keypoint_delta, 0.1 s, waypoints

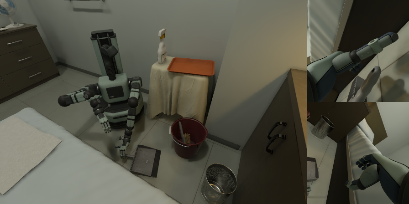R -349 772 657, 19 93 -31, 48 -36 -80, 55, tips 13 5 104, 18 73 105, 3 73 105, -11 73 102. L -307 1115 643, -1 81 -58, 23 57 79, 43, tips 99 3 42, 17 -52 105, 3 -52 105, -11 -53 102. Camera 1191, -3 64 77, 100 5 0

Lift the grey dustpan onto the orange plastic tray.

R501500500501499497496502504t499499500i500500500m500500500r500500500 L500521500500500500500500500t500500500i500499500m500500500r500500500
